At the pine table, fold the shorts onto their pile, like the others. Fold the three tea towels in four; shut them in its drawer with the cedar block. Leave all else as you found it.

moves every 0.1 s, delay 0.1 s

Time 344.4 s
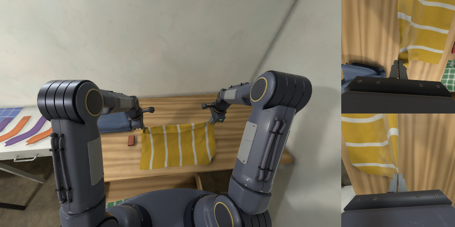C550 R561666372492599509491490599002e562554305 L457667361510599511509510401002e446552296 E494549

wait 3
R500497496 L500498496
R500494492 L500495493
R501489486 L501489487
R502484481 L501484481
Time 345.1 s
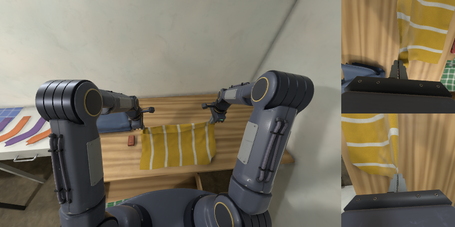C550 R561665370492599510491490599002e563552302 L458665360510599511509510401002e446550294 E494549

R502480476499500500500 L502480476499500500500
R502477473 L502477473
R503477472498500500500 L502477472499500500500
R503476471 L502477471499500500500
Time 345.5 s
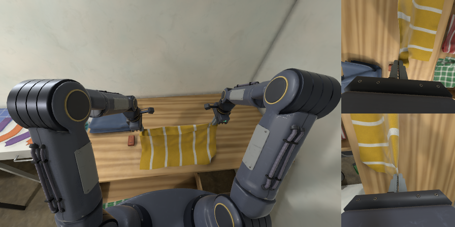C550 R561656361492599509491490599002e565545292 L459657351510599510509509401002e444543283 E494549

R502477472 L502477471498500500500
R502477472499500500500 L503477472
R503477472 L503477472
R503476471498500499500 L502477471499500500500
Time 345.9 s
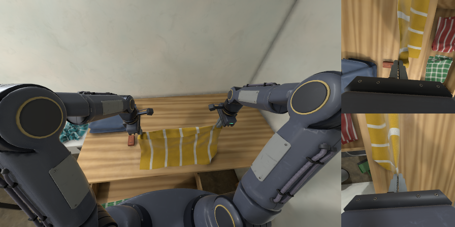C550 R563647350492599507490492599002e568540278 L460647340510599509509508401002e440537271 E494549

R502476472 L502476472498500500500
R502475473 L502475473
R502475474499500500500 L503474474
R502475473498500500500 L503475473499500500500
